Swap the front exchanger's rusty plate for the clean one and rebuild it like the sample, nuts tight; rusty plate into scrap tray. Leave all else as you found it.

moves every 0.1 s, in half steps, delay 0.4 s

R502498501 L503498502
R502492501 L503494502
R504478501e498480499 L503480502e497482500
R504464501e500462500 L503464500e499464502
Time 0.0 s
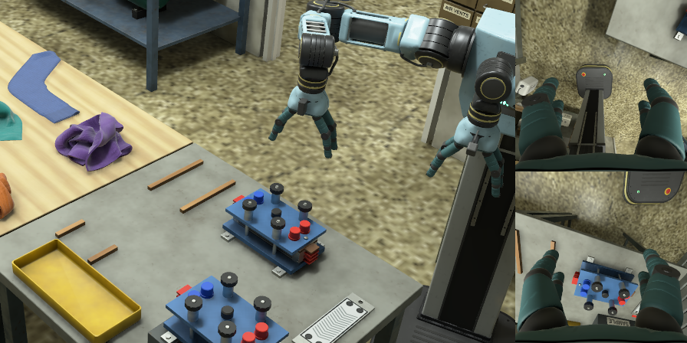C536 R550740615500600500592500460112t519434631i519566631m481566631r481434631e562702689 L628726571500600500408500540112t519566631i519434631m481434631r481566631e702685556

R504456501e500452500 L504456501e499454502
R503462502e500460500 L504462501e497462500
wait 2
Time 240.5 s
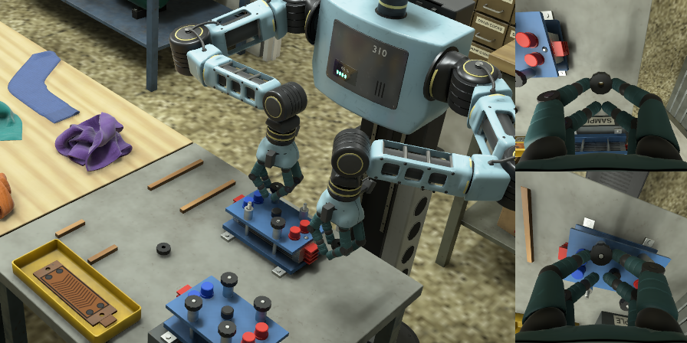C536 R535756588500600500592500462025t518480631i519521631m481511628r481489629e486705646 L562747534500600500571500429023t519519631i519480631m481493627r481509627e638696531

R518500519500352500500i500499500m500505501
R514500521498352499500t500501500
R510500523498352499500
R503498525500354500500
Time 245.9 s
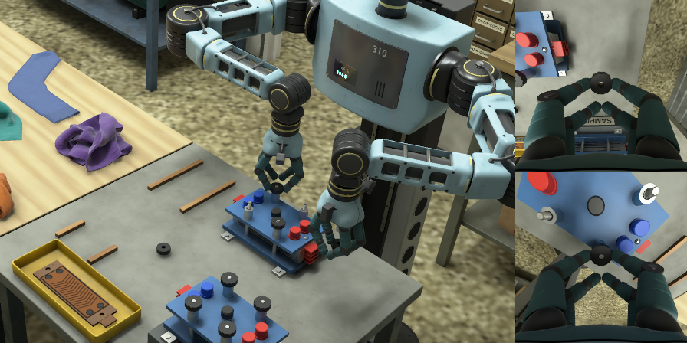C536 R537756597500600500401500510023t518481631i519520631m481509627r481492627e483696649 L562747534500600500571500429023t519519631i519480631m481493627r481509627e638695531

R505498478499648502500t500508498i500486495m500497499r500503499
R499498479499648502500t500510497i500482494m500494498r500506498
R493500479498648499500t500509497i500484494m500495498r500505498
R488500483498646499500t500507498i500487496m500499500r500501500
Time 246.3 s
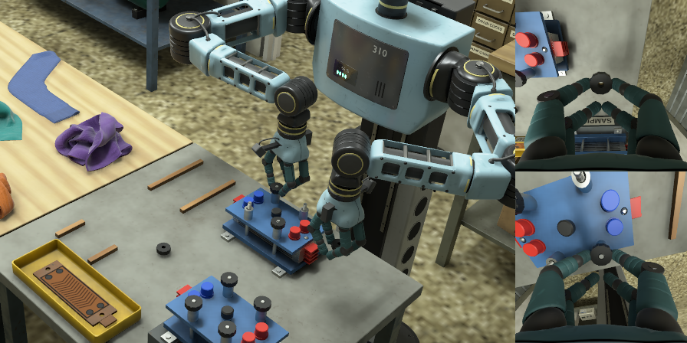C536 R541756594500600501455500589024t518481631i519520631m481511628r481489628e485699646 L562747534500600500571500429023t519519631i519480631m481493627r481509627e638695531

R486498486500646500500t500505499i500489497m500504502r500496502
R482498491500646500500t500504499i500491497m500506502r500494502
R479500494500648500500t500503499i500493498m500507502r500493502
R478500498500648500500i500494498m500506501r500494501
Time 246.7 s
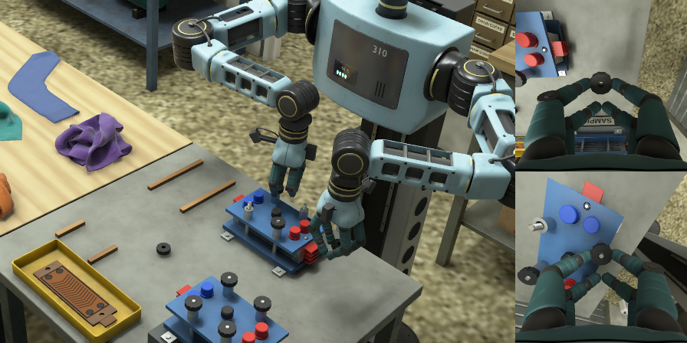C536 R541756590500600500542500591023t518481631i519520631m481508627r481493627e487701644 L562747534500600500570500429023t519519631i519480631m481493627r481509627e638695531

R479500504502636501500m500504501r500496501
R482498506502616501500t500506498i500490497m500498499r500502499
R491498505500570500500t500503499i500495498m500498499r500502499
R499498502499512502500t501500500i500501500m500499500r500501500
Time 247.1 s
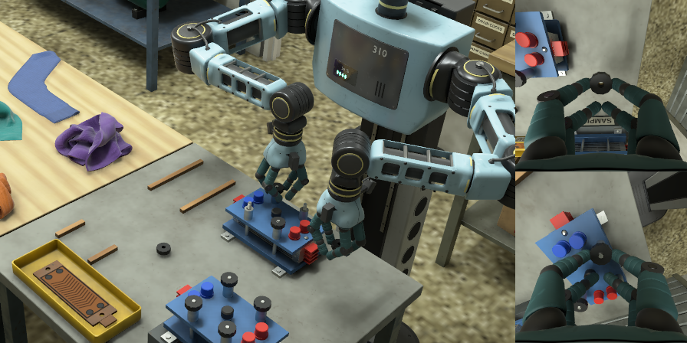C536 R538756587501600500597499525024t518480631i519520631m481512629r481488629e487704644 L562747534500600500571500429023t519519631i519480631m481493627r481509627e638695531

R508498499499456502500t500498500i500503500m500503500r500497500
R514500498500412500500t500496500i500504500m500505501r500495501
R520500500500386500500t500495500i500505500m500506501r500494501
R520500503500376500500
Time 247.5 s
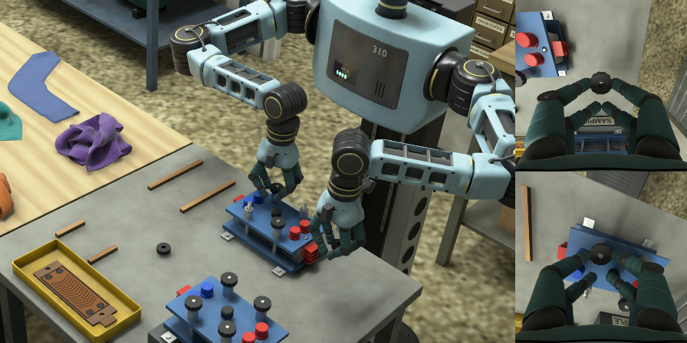C536 R535756588500600500590500456024t518480631i519520631m481514629r481487629e486706646 L562747534500600500571500429023t519519631i519480631m481493627r481509627e638695531

R522498507500372500500t500499500i500502500m500505501r500495501
R520498510500372500500m500505501r500495501
R516498515500372500500m500505501r500495501
R514500518500372500500e497482500
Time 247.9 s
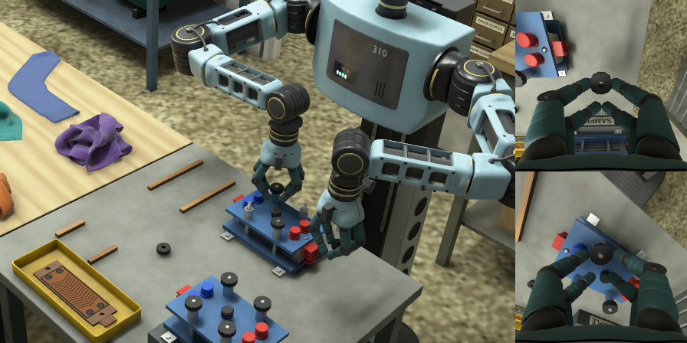C536 R537756587500600500600500495032t518476631i519524631m481517629r481483629e487705645 L562747534500600500571500429023t519519631i519480631m481493627r481509627e638695531

R511500519500384500500t500505500i500494500m500496501r500504501
R508500516500404500500m500496501r500504501
Rt500506500m500495500r500505500
R500498503500498500500t500504499i500495499m500495499r500505499
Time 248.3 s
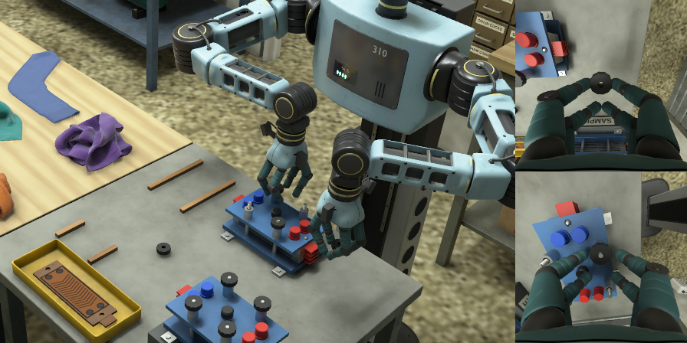C536 R540756588500600500581500559035t518475631i519526631m481522630r481478630e487703643 L562747534500600500571500429023t519519631i519480631m481493627r481509627e638695531

R497498495500550500500t500512496i500482494m500483494r500517494
R493500489500590500500t500518492i500472487m500474487r500526487
R490500487498614499500t500516493i500474488m500479489r500521489
R486498489498624499500t500515495i500477491m500490496r500509496
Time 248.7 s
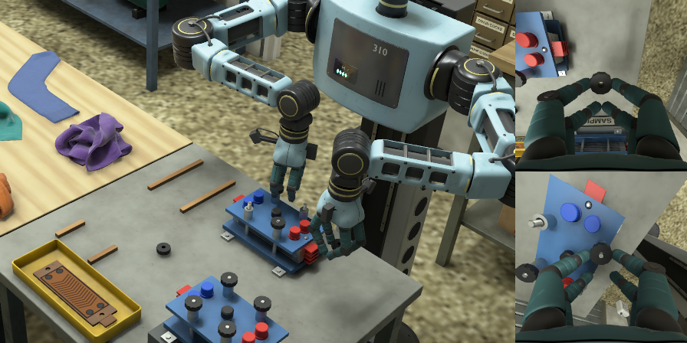C536 R542756591500600500524500597027t518479631i519521632m481520631r481480631e487700644 L562747534500600500571500429023t519519631i519480631m481493627r481509627e638695531

R483498492500628500500t500512497i500481493m500496499r500504499
R482498494500628500500t500511497i500483494m500497500r500503500
R481498498500628500500t501510497i500485495m500499500r500501500
R480498502500628500500t501508498i500488497m500501501r500499501
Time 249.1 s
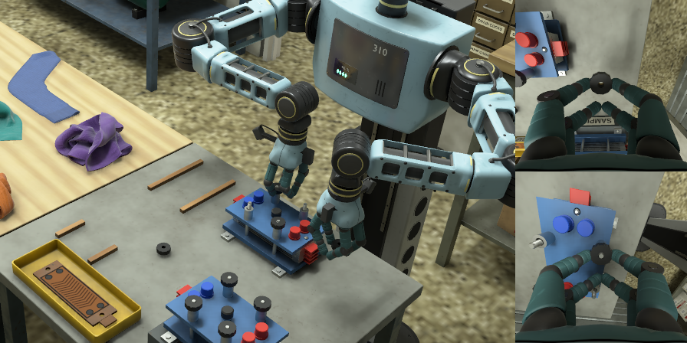C536 R541756589500600500563500578022t518481630i519519631m481506626r481495626e487701643 L562747534500600500571500429023t519519631i519480631m481493627r481509627e638695531

R483498505500618500500t501506498i500491497m500504501r500496501
R487498507500596500500t500505499i500493498m500505502r500495502
R492498507500566500500t500503500i500496499m500502501r500498501
R496498505500536500500t500501500i500500499m500498499r500502499
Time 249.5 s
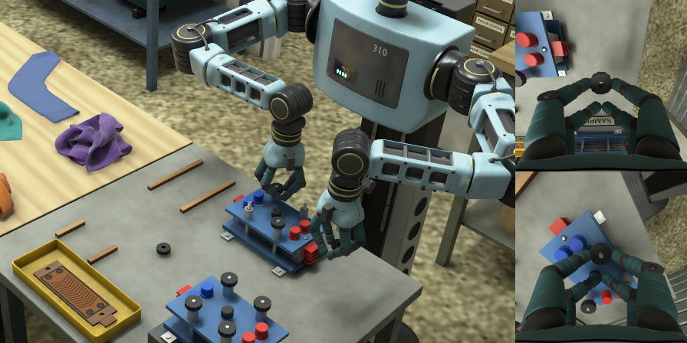C536 R537756587500600500599500512023t518481631i519520631m481507627r481494627e487704645 L562747534500600500571500429023t519519631i519480631m481493627r481509627e638695531

Rt500498500i500502500m500499499r500501499
R500498503t500497499i500504500m500502499r500498499
Rt500492499i500509500m500512501r500487501
Rt500492499i500507500m500515502r500485502
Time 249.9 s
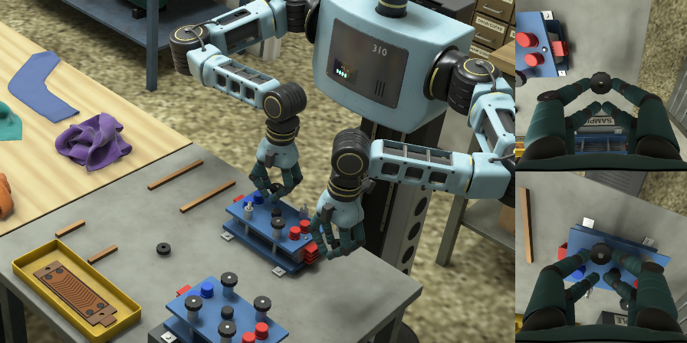C536 R535756588500600500590500457024t518480631i519520631m481510629r481490629e486706647 L561747534500600500570500429023t519519631i519480631m481493627r481509627e638695531

Rt500496500i500503500m500513503r500486503
Rt501500500m500509502
Rt500502500r500495501
hold
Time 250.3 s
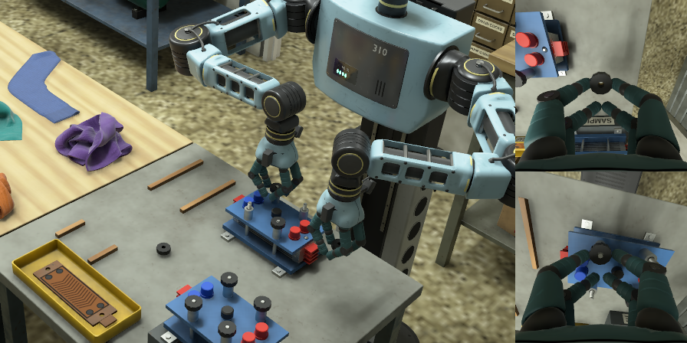C536 R535755588500600500585500448032t518476631i519524631m481512628r481488628e486706647 L562747534500600500571500429023t519519631i519480631m481493627r481509627e638695531

R500500503m500502500r500498500
hold
hold
R500478503 L493498522500502500500
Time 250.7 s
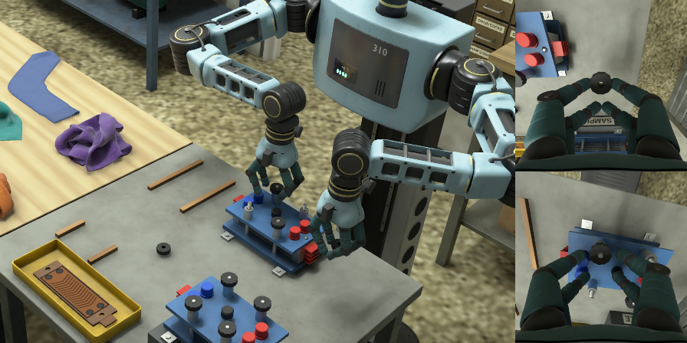C536 R534755588500600500585500448039t519473631i519527631m481525631r481475631e486706647 L562747534500600500571500429023t519519631i519480631m481493627r481509627e638695531

R494460498500492500500 L485498544499504502500
R465456480500458500500 L474498579499510502500
R433470460500420500500 L467498604500514500500
R408484445500392500500 L460500622500516500500
R399494441499380502500 L458500627500516500500
R396500444499376502500 L459504630500516500500
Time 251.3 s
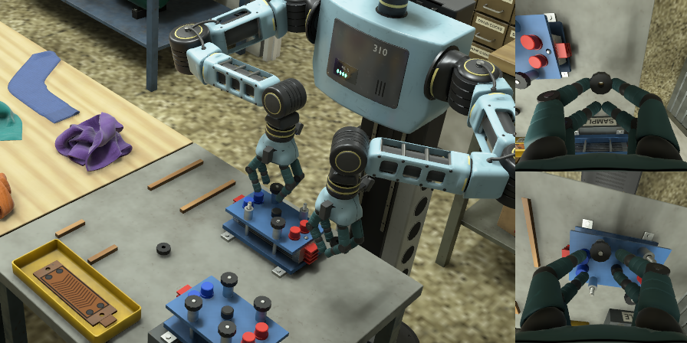C536 R534753588500600500586500448038t518473631i519527631m481527631r481473631e486705647 L561747537500600500570500428023t519519631i519480631m481493627r481509627e637695531

R395502446497376500500 L462506623500516500500
R394504450497376500500 L471514599502514501500
R392508453497376500500 L478520570502510501500
R394522457498374503500 L490516538
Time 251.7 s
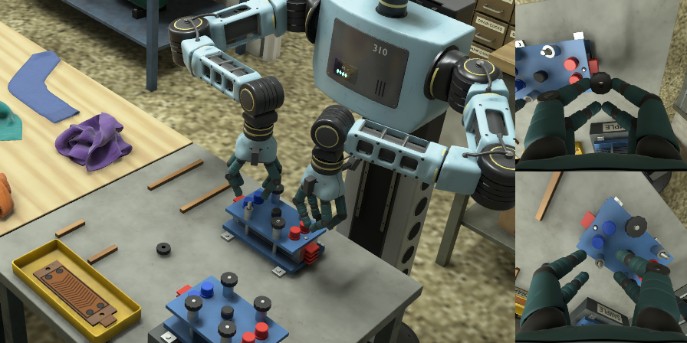C536 R521749579501600501600499502038t518473631i519527631m481527631r481473631e485700646 L554748556500600500563500423023t519519631i519480631m481493627r481509627e626696531

R399542464498374503500 L498508516
R414572473498376503500
R434594486498382503500
R458594498498402503500
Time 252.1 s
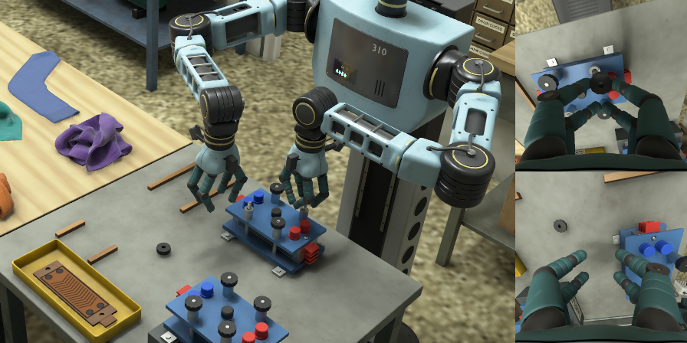C536 R502750570502600501572498570038t518473631i519527631m481527631r481473631e486698644 L548750574500600499556499417023t519519631i519480631m481493627r481509627e612698533

R478576505499426502500
R492546507499456502500
R499522504
hold
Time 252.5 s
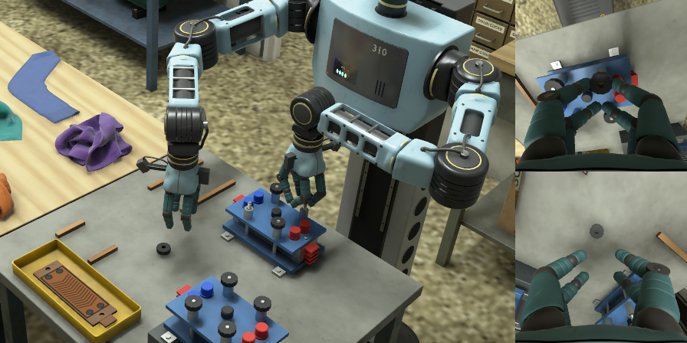C536 R486760564501600501505499600038t518473631i519527631m481527631r481473631e489700640 L547751576500600500556500417023t519519631i519480631m481493627r481509627e611699534

hold
hold
hold
hold
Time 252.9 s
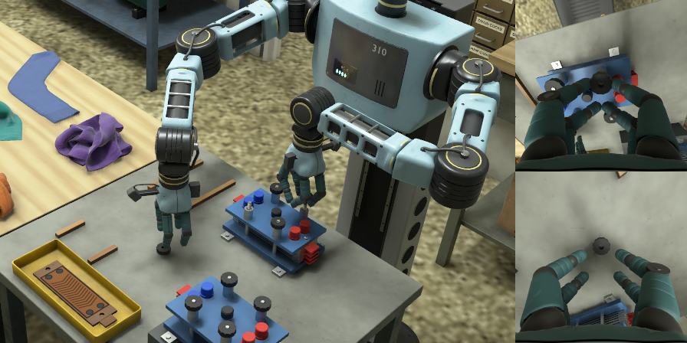C536 R483770564501600501472499596038t518473631i519527631m481527631r481473631e490704640 L547751576500600500556500417023t519519631i519480631m481493627r481509627e611699534

L502500501
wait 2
R502508504 L503510500500496500500
R503520505497500500500 L504518498500490500500
R501532506 L504526495500486500500
R502536504 L502524497
R500534503500500500500 L500518503500518500500
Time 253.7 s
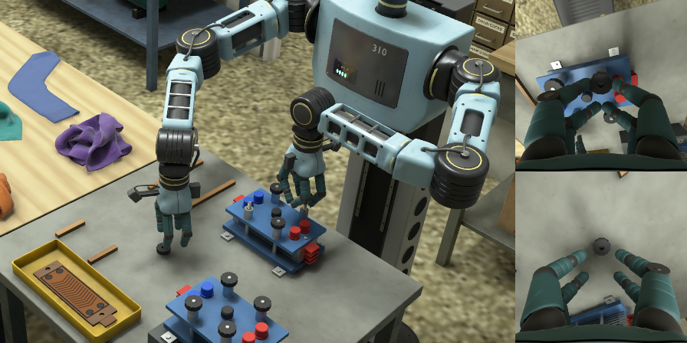C536 R483771564500600500471500596038t518473631i519527631m481527631r481473631e490704640 L547751576500600500556500417023t519519631i519480631m481493627r481509627e611699534

R503526502t500504500i500494499m500496500r500504500 L497508510500554500500
R502514501 L495502516500594500500
Rt500504500i500495500m500496500r500504500 L495502522500624500500t500491497i500515495r500498500
Rt500504500i500496500m500496500r500504500 L500502526500640500500t500490497i500516495m500501499r500498499
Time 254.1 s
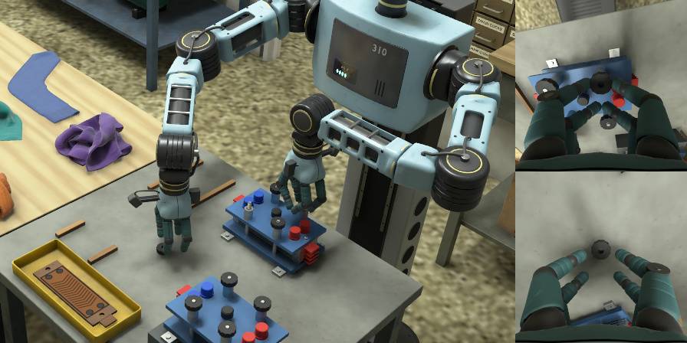C536 R483775565500600499471501596038t518473631i519527631m481527631r481473631e490706640 L548755575500600500561500421023t519519631i519480631m481493627r481509627e612701534

Rt500504500i500496500m500496500r500504500 L505502527500648500500
Rt500504500m500496500r500504500 L511502524500648500500
Rt500506498i500490497m500491497r500509497 L515502522499648502500i500515495m500501500
Rt500519492i500470486m500472487r500528487 L521502519499648502500
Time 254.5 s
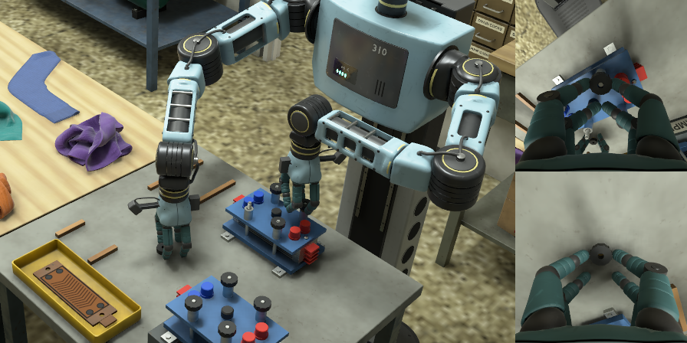C536 R483779565500600500471500596030t518477631i519522631m481524631r481477631e491708640 L547756577500600500519500402023t519519630i519480631m481493627r481509627e610701534

R502496501t500529484i500457471m500460473r500540473 L523502516500650500500e507484495
R502482501t500526487i500460475m500470481r500530481 L525502510500650500500
R503464502500496500500t500523490i500462479m500480489r500520489 L528502504501648498500
R502436507500472500500t501520492i500466482m500484491r500516491 L527502498500648500500
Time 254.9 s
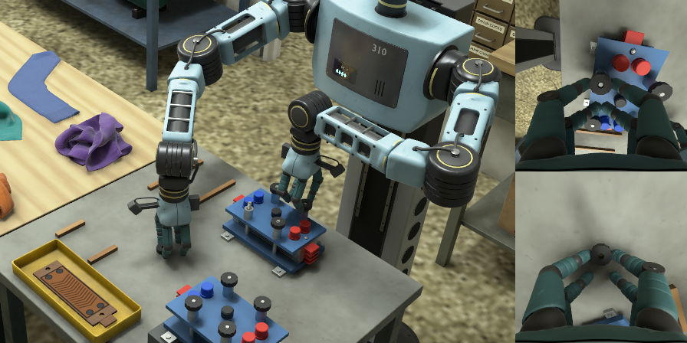C536 R483779565500600500471500596025t518480631i519520631m481519630r481481630e491708640 L548756581500600500436500423023t519519630i519480631m481493626r481508626e608699535

R499416514500444500500t501518493i500468484m500486493r500514493 L526502493500648500500
R498404529500410500500t500517494i500470486m500488494r500512494 L523502487500648500500
R501402541500388500500t500515495i500473488m500490495r500510495 L520502485501648498500
R504410557500374500500t500514495i500475489m500492496r500508496 L516502480501648498500t500491497r500500501
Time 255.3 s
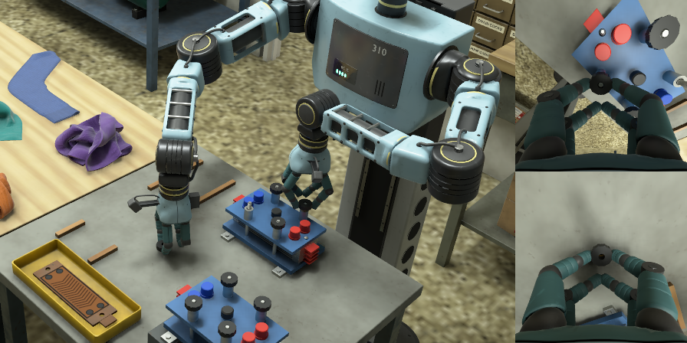C536 R483777565500600500471500596021t518482629i519519631m481505625r481495625e491707640 L552756583500600499400500502023t519519630i519480631m481493627r481508626e610697534

R507422569500370500500t500513496i500477491m500494497r500506497 L510502477500650500500
R511440580503368500500t500512496i500479492m500495498r500505498 L506502477500650500500e515486497
R515456588503368500500i500480492m500496498r500504498 L500502477500648500500e514484496
R518472590503368500500t500511497i500481493m500497499r500503499 L495502478500648500500i500514495m500499500r500500499
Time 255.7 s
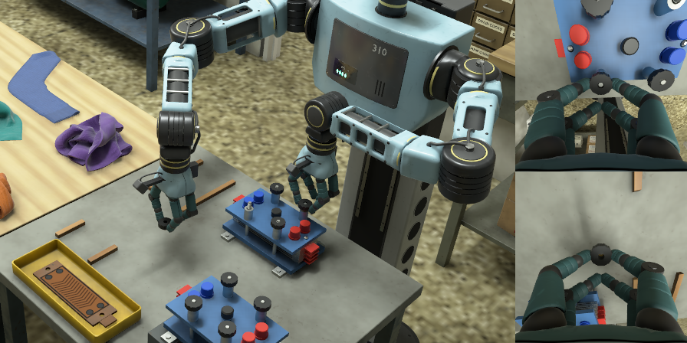C536 R483761569500600499431501573022t519481630i519519631m481506626r481495626e485700646 L555756581499600500439500579023t519519630i519480631m481493627r481508626e614695532

R520484592501368498500i500482493m500498499r500502499 L488500480498648499500
R522490589501366498500t500510497 L485502483498650499500
R524494583503370500500t500510497i500483494m500499499r500501499 L481502488498648499500i500515495m500501499r500499499
R524496570503386500500t500509498i500484495m500499500r500500501 L478502493500648500500t500489497i500517494m500503499r500497499
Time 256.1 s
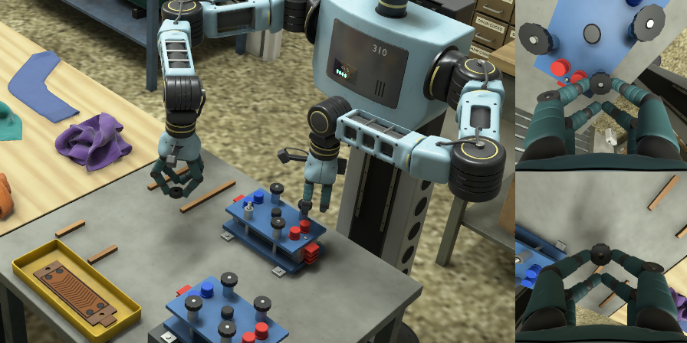C536 R485750582500600499400500502022t519481630i519519631m481506627r481494626e479695659 L556756577499600500523500597023t519519630i519480631m481493627r481509627e617693532

R522496556503406500500i500485495m500500501 L478502498500646500500i500518494m500504499
R514498537501440498500 L480502502500628500500t500488496m500504498r500496498
Rt500508497i501487495m500501500r500499500 L486502504500598500500t500491497i500514495m500502499r500498499
Rt500506498i501490497m500503501r500496501 L496498502500536500500t500497499i500505499m500500499r500499500e490492503
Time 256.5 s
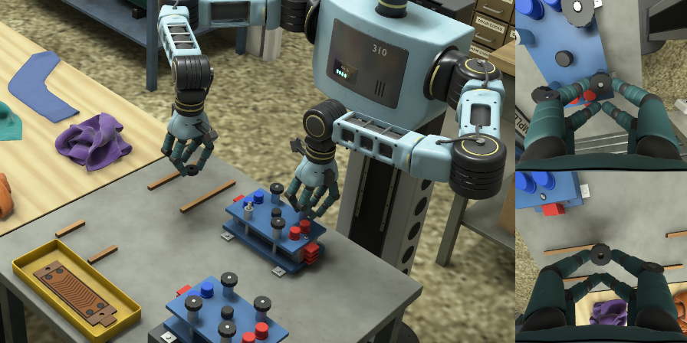C536 R488747597500600499429499430023t519480631i519519631m481507627r481493627e476694673 L554756574500600500590500543023t519519630i519480631m481493627r481508626e617692532

R502498501503500500500t500505499i501492498m500505502r500494502 L506496502500472500500t500501500i500499500m500498500r500501500
Rt500504499i501493498m500506502r500494502 L516496500499414502500t500503500i500497500m500496500r500504500
R503498500t500506498i501490497m500502500r500498500 L522498502499380502500t500505500i500495500m500495501r500505501
Ri501490497 L525498504500362500500
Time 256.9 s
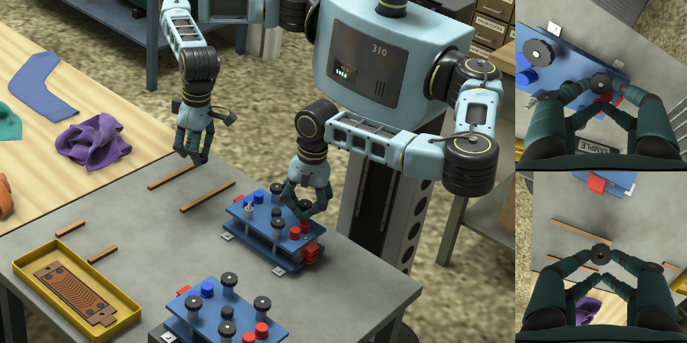C536 R491747604500600499465500406023t519480631i519519631m481508628r481493628e476694680 L550756574501600500595500467022t519519630i519480631m481494626r481507626e614692532

Rt500507498i501489496m500498499r500502499 L524500509500354500500t500502500i500498500m500494501r500506501
Rt500509498i501485495m500495498r500505498 L520500513500352500500m500490503r500509503
Rt500511497i501482493m500492497r500508497 L518500516500352500500m500489503r500510503e503500500
Ri501482493e500492500 L514498521500352500500m500491503r500509503e498500499
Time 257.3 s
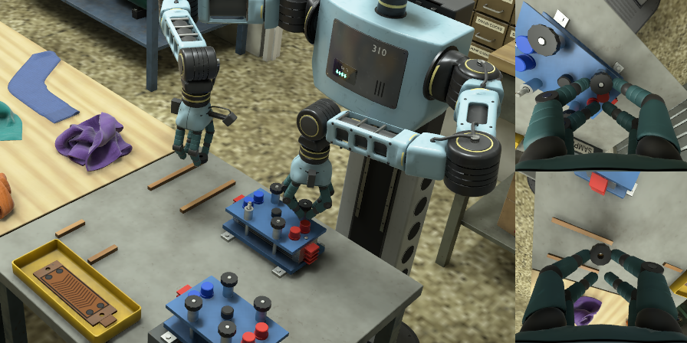C536 R491747604500600501465501406024t519480631i519520631m481513629r481487629e476694679 L552756574500600500600500502029t519522631i519477631m481491626r481510626e615691532

Rt500509497i501484494m500497499r500503499 L510498523500352500500m500494502
Rt500508498i501487496m500502501r500498501 L506500525500354500500t500501500m500496501r500504501
Rt500506498i501489496m500504501r500496501 L501500524500354500500
Rt500505499i501490497m500505502r500495502 L495500522500352500500
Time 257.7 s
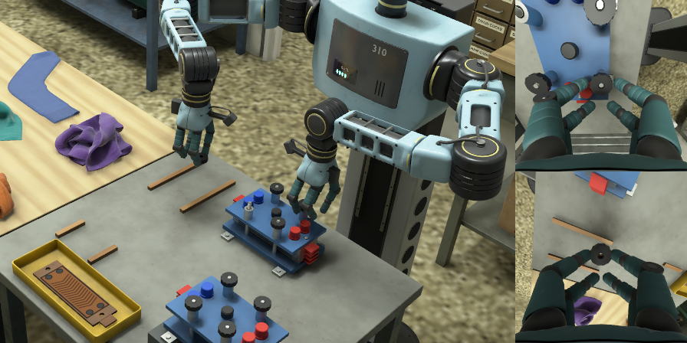C536 R491747604500600501465501406023t519480631i519519631m481508627r481491627e476694679 L555756576500600500561500579033t519524631i519475631m481482629r481518629e617692532

Ri501492498m500505502r500495502 L490500520500352500500
Ri501491497m500503501r500497501 L485500519500352500500
Rt500506498i501490497m500501500r500499500 L482498514500352500500e478506505
Ri501490497 L480498510500354500500e477504507
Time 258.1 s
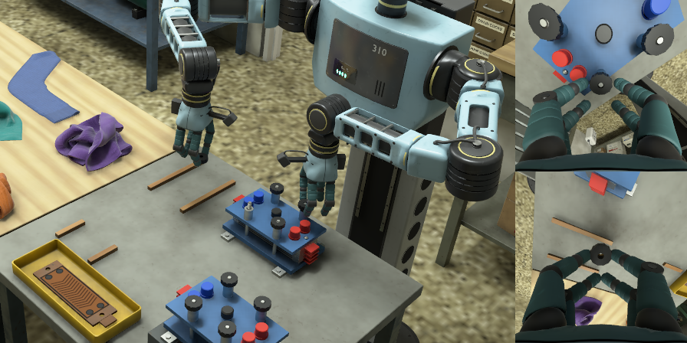C536 R491747604500600501465501406023t519480631i519519631m481508627r481492628e476693679 L556756579500600500477500597034t519525631i519475631m481476631r481524631e616694532

Ri501490497m500499500r500501500 L479500504500354500500
Rt500507498i501488496m500497499r500503499 L480500500500354500500
Rt500509497i501485495m500495498r500505498 L481500495499352502500
Ri501485495 L483498489499352502500
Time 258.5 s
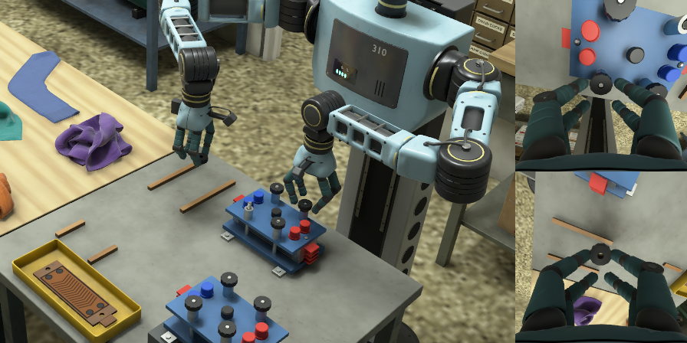C536 R491747604500600501465501406024t519480631i519520631m481512629r481488629e476693679 L554756582500600500415500553034t519525631i519475631m481476631r481524631e611696533

Ri502486495m500498499r500502499 L485500483499352502500
Rt500507498i502487496m500501501 L489500481500352500500
Ri502488496r500498501 L495500478500354500500
Ri502488496m500502501 L500498477500354500500e514504496
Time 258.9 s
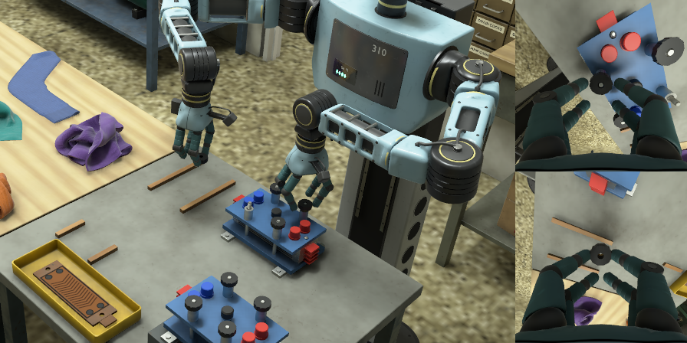C536 R491747604500600501465501406024t519480631i519519631m481511628r481489628e476693679 L550756583500600500406500467034t519525631i519475631m481476631r481524631e608697534

Rt500506498i502488496 L505498478500356500500t500496500i500504500m500504500r500496500
Ri502489496m500502500 L506498482500374500500
Ri502489496r500499500 L508500486500400500500t500496500i500504500r500496500
Rt500507498i502488496m500499500 L506500492500438500500t500496500i500504500m500504500r500496500
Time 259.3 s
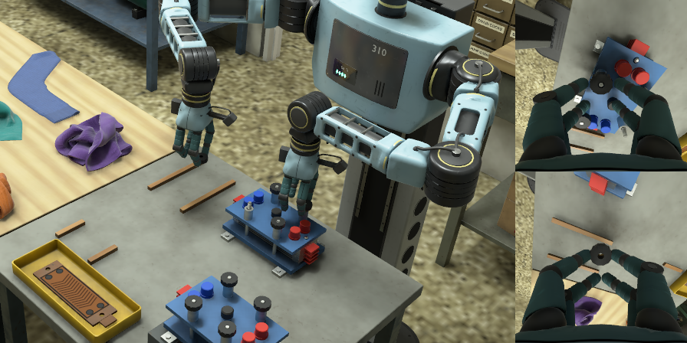C536 R491747604500600501465501406023t519480631i519519631m481509628r481492627e476693679 L547756579500600500478500403034t519525631i519475631m481476631r481524631e609700534

Rt500509497i502486495m500497499r500502499 L505500497t500494499i500510498m500509498r500491498
Rt500510497i502484494m500495498r500505498 Lt500481492i500530486m500529487r500471486
Ri502484494 Lt500470484i500544471m500541472r500458472
Ri502484494r500503499 Lt500473486i500540474m500531479r500468478
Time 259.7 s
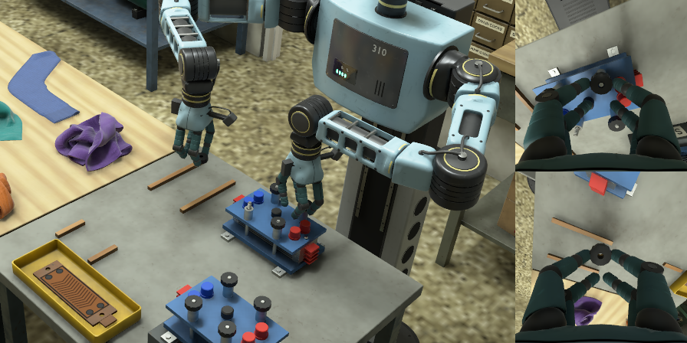C536 R491747604500600501465501406023t519480631i519519631m481510628r481490628e476693679 L548756576501600500552500415028t519522631i519478631m481479631r481521631e611700534

Ri502485495m500499500r500501500 Lt500476490i500537480m500520488r500480488
Ri502485495 Lt500480492i500532484m500516492r500484492
Rt500509498i502486495m500500501r500500501 Lt500483494i500529487m500512494r500487494
R504498501i502486495 Lt500484494i500526488m500510495r500490495
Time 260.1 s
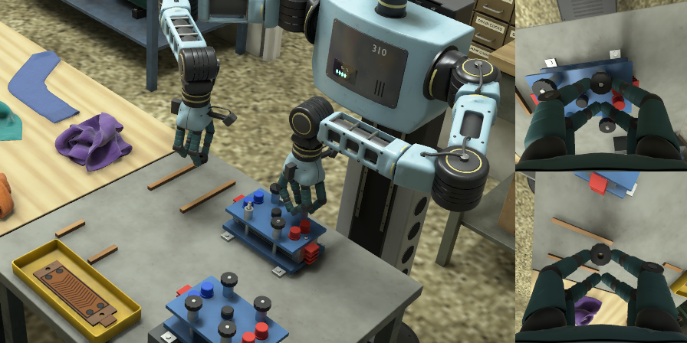C536 R491747604500600501465501406023t519480631i519519631m481507627r481493627e476693679 L548756575501600500563500422021t519519630i519481631m481495626r481505625e612701534

Rt500508498i502487496m500501500r500499500 Lt500486496i500523491m500507497r500493497
Rt500507498i502489496m500503500r500497500 Lt500488497i500520493m500505498r500496498
Rt500505498i502491497m500505501r500495501 Lt500490497i500517494m500503499r500498499
Rt500504499i502493498m500506502r500494502 Lt500491497i500515495m500501500r500499500
Rt500505498i503491497m500503501r500497501 Lt500493498i500512496m500497501r500502501
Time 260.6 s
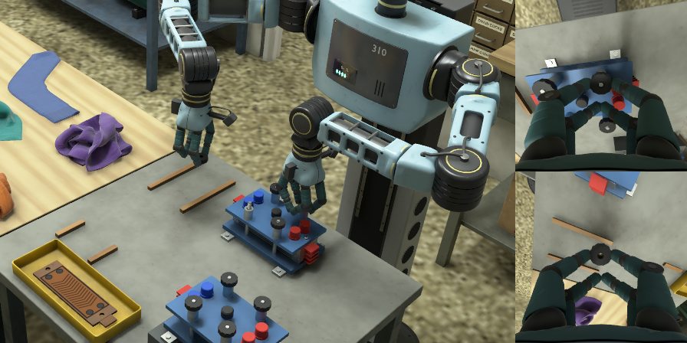C536 R491747604500600501465501406023t519480631i519519631m481508628r481492628e476693679 L548756575501600500563500422022t519519630i519481631m481494626r481505626e612701534

Rt500509498i503486496m500497499r500503499 L502500504499514502500t500496499i500509498m500495502r500505502
Rt500511497i502482494m500491497r500509497 L499500507499540502500i500507498m500494502r500506502
Rt500512496i502481493m500490496r500510496 L497500513500576500500t500497499m500495502r500506502
Ri503482493m500494497r500506497 L496500518500610500500t500496499m500497501r500503501
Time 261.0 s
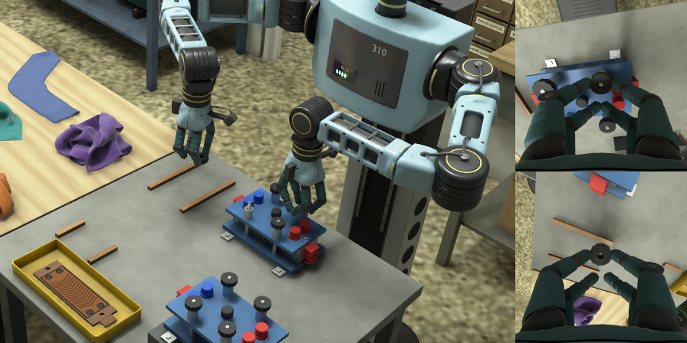C536 R491747604500600501465501406024t519480631i519519631m481512629r481488629e476693679 L548756575501600500563500422023t519519631i519480631m481493627r481507627e612701534

Rt500509497i503486495m500501500r500499500 L498500522500632500500t500494499i500510498m500501500r500499500
Rt500506498i503489496m500504501r500496501 L504500524500642500500t500492498i500512496m500505498r500495498
Ri503490497m500505502r500495502 L509500525500646500500i500513496e489484501
Rt500506499i503490497 L514500521500648500500i500512496m500503499r500497499
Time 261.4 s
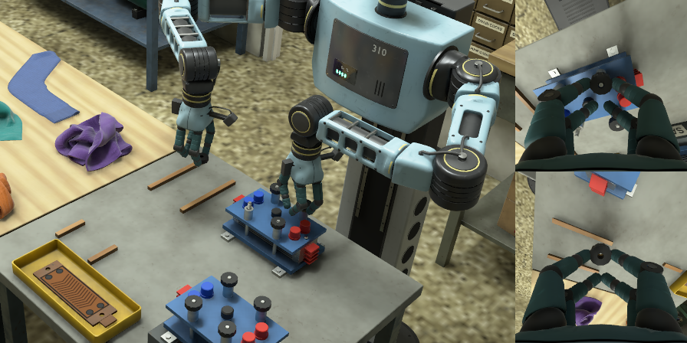C536 R491747604500600501465501406023t519480631i519519631m481507627r481493627e476693679 L547756577500600500538500407024t519520631i519480631m481488629r481512629e611701534

Rt500507498i503488496m500500501r500500501 L518500519500648500500t500494498i500509497m500499500r500501500
Rt500509498i503486495m500497499r500503499 L522500515500648500500t500495498i500508497m500497501r500503501
Ri503486495 L523500510502646501500t500496499i500507498m500495502r500504502
Rt500508497i503487495m500499499r500501499 L525500504502646501500m500497501r500503501
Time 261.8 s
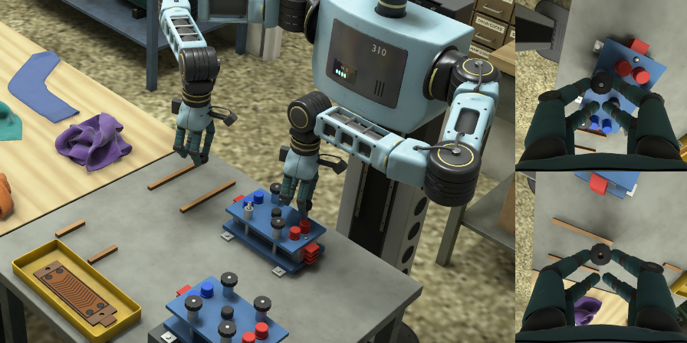C536 R491747604500600501465501406023t519480631i519519631m481510628r481490628e476693679 L547756581500600500455500411023t519520631i519481631m481491628r481509628e608699534

Rt500506498i503489496m500502500r500498500 L526500500500646500500t500492498i500511496m500502499r500498499
Rt500505498i503491497m500504501r500496501 L525500494500648500500i500513496m500505498r500496498
Ri503491497 L523500490500648500500
Rt500508498i503487496m500499500r500501500 L521500486500648500500i500512496m500502499e523486493
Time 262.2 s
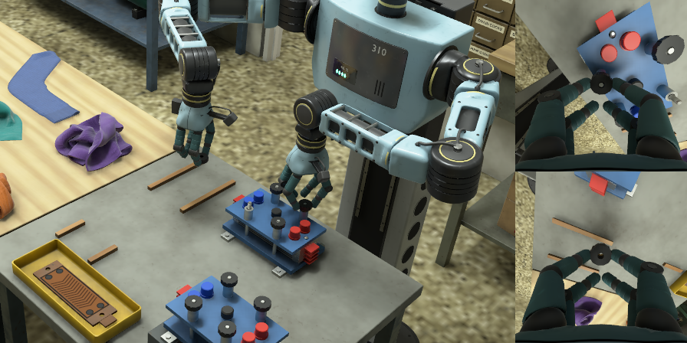C536 R491747604500600501465501406023t519480631i519519631m481508628r481492628e476693679 L551756583500600500402500480024t519520631i519480631m481488629r481511629e609697534

Rt500512496i503482493m500493497r500507497 L516500482500648500500i500511497r500500501e525482491
Rt500514496i503480492m500490496r500510496 L512500479500648500500t499493498i500510497m500498501r500501501
Rt500513496i503480492m500492497r500508497 L507500478500646500500t499494498r500502501
Rt500511496i503482493m500497499r500503499 L503500477500646500500i500509497m500497501r500502500
